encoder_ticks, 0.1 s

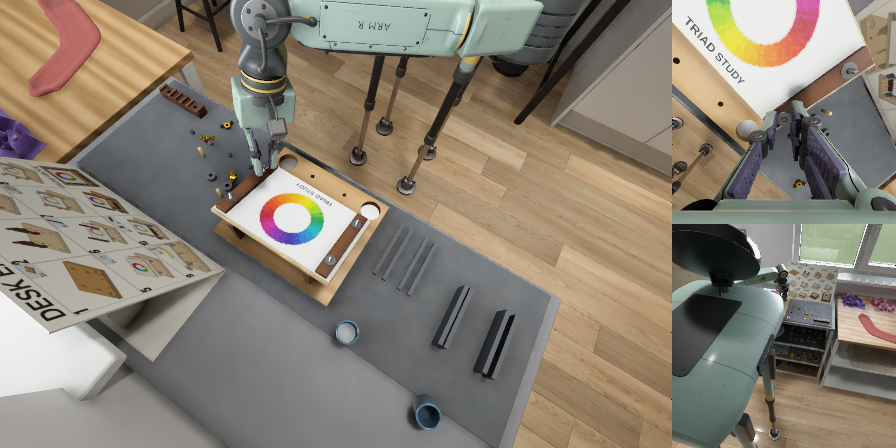R joints -48 105 84 100 86 84 -109, 788 -31 896, 26 1 -97, 79 -58 20, 15. Torso joints 592. Base. Camera 990 241 1375, -34 -18 -92, -57 82 5
1502,3243,3008,3190,3032,3008,812,15,592,0,0,2048

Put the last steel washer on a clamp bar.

1502,3242,3010,3190,3034,3006,812,13,592,0,0,2048
